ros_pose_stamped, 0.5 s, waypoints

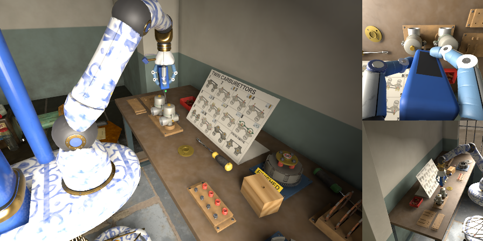R 464 260 1082, 1 0 -100, 52 85 0, 38, tips 0 -23 142, 35 3 144, -14 17 142. Base. Camera 83 -530 1410, 44 73 -52, 86 -50 2
pose: {position: {x: 0.4637, y: 0.2599, z: 1.0816}, orientation: {x: 0.272, y: 0.962, z: 0.000, w: 0.003}}
gripper: {position: 0.0376}
thumb: {thumb_x: 0.0000, thumb_y: -0.0233, thumb_z: 0.1419}
index: {index_x: 0.0347, index_y: 0.0027, index_z: 0.1436}
middle: {middle_x: -0.0144, middle_y: 0.0170, middle_z: 0.1419}
base: {forward: 0.0000, left: 0.0000, turn_left: 0.000}

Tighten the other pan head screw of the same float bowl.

pose: {position: {x: 0.4647, y: 0.2599, z: 1.0737}, orientation: {x: 0.273, y: 0.962, z: -0.003, w: 0.003}}
gripper: {position: 0.0228}
thumb: {thumb_x: 0.0000, thumb_y: -0.0009, thumb_z: 0.1306}
index: {index_x: -0.0114, index_y: -0.0066, index_z: 0.1189}
middle: {middle_x: 0.0104, middle_y: -0.0065, middle_z: 0.1216}
base: {forward: -0.0001, left: -0.0001, turn_left: 0.000}
